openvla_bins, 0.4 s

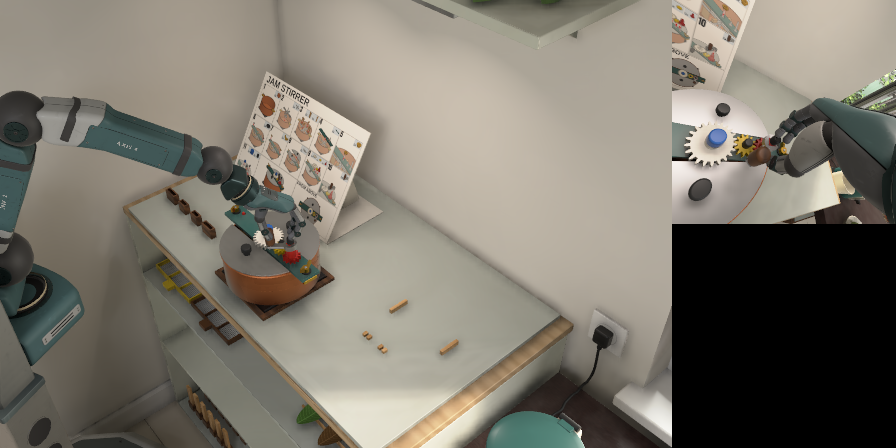R -121 21 1643, 4 77 64, 99 -13 9, 31, tips 15 24 124, 24 70 126, 6 70 125. Base. Camera 1270, -4 -77 -64

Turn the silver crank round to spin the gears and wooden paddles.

128 125 132 128 126 126 83 128 128 128 128 128 128 128 128 128 128 128 128
